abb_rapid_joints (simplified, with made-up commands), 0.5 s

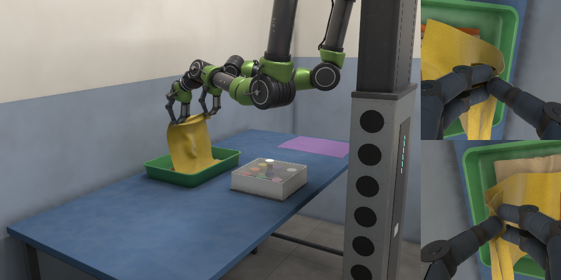R joints -18 3 98 -22 -45 -154, 604 -97 232, 34 0 -94, -94 0 -34, 0, tips 0 3 142, 12 15 145, -12 15 145. L joints -18 3 99 -22 -45 -155, 604 98 233, 34 0 -94, 94 0 34, 0, tips 0 5 141, 12 -7 145, -12 -8 144. Torso joints 795. Base. Camera -414 1234 555, 58 -77 -26, -80 -59 -3
T_ROB_R: MoveAbsJ [-18.0,3.2,98.4,-22.1,-45.3,-154.5], v10, fine, tool0;
T_ROB_R: g_MoveTo 0.0;
T_ROB_R: Set_thumb [0.0,2.8,141.7];
T_ROB_R: Set_index [11.5,14.7,145.0];
T_ROB_R: Set_middle [-11.5,15.1,144.7];
T_ROB_L: MoveAbsJ [-17.9,3.1,98.5,-22.2,-45.4,-154.9], v10, fine, tool0;
T_ROB_L: g_MoveTo 0.0;
T_ROB_L: Set_thumb [0.0,5.3,140.7];
T_ROB_L: Set_index [11.5,-6.8,144.6];
T_ROB_L: Set_middle [-11.5,-7.5,144.2];
Set_torso [795.4];
Set_base [0.0,0.0,0.0];

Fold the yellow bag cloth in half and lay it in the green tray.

T_ROB_R: MoveAbsJ [-16.7,9.2,84.8,-22.3,-39.8,-153.2], v150, fine, tool0;
T_ROB_R: Set_thumb [0.0,18.2,131.9];
T_ROB_R: Set_index [11.5,0.1,139.5];
T_ROB_R: Set_middle [-11.5,2.2,140.3];
T_ROB_L: MoveAbsJ [-15.8,8.9,85.3,-21.4,-39.8,-154.7], v150, fine, tool0;
T_ROB_L: Set_thumb [0.0,-7.5,134.2];
T_ROB_L: Set_index [11.5,6.3,138.4];
T_ROB_L: Set_middle [-11.5,5.3,138.1];
Set_base [-0.1,-0.2,0.0];
